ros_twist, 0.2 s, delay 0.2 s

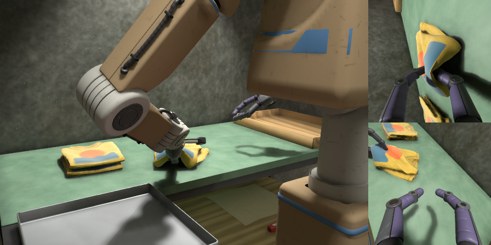R 492 -116 926, 55 57 -61, 81 -56 20, 24, tips 0 -21 146, 0 20 146. L 451 151 853, 74 -45 -50, -46 21 -86, 1, tips 0 6 147, 0 -12 147. Base. Camera -389 614 1175, 84 -49 -24, -51 -86 1

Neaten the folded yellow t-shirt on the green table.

right_twist: {linear: {x: 0.000, y: 0.000, z: 0.000}, angular: {x: 0.00, y: 0.00, z: 0.00}}
right_gripper: {position: 0.024}
right_thumb: {thumb_x: 0.000, thumb_y: 0.000, thumb_z: 0.000}
right_index: {index_x: 0.000, index_y: 0.000, index_z: 0.000}
left_twist: {linear: {x: -0.032, y: 0.012, z: -0.006}, angular: {x: 0.01, y: -0.04, z: 0.07}}
left_gripper: {position: 0.000}
left_thumb: {thumb_x: 0.000, thumb_y: 0.000, thumb_z: 0.000}
left_index: {index_x: 0.000, index_y: 0.000, index_z: 0.000}
cmd_vel: {linear: {x: 0.000, y: 0.000}, angular: {z: 0.00}}
